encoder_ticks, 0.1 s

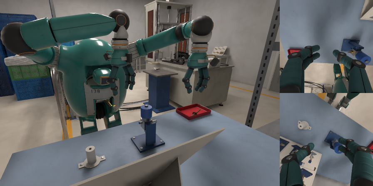R joints 110 36 -66 93 -77 99 142, 423 10 253, -1 0 -100, -51 86 0, 64, tips 0 -41 146, 12 39 147, -12 40 147. L joints 113 70 -91 84 -70 88 -54, 529 283 236, -1 0 -100, -1 -100 0, 34, tips 0 26 145, 12 -25 146, -12 -25 147. Torso joints 466. Base. Camera 940 -181 424, -84 43 -33, 46 89 -1
3299,2462,1297,3111,1169,3177,3666,64,0,-41,146,12,39,147,-12,40,147,3337,2845,1008,3007,1252,3055,1431,34,0,26,145,12,-25,146,-12,-25,147,466,0,0,2048

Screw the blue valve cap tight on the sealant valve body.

done
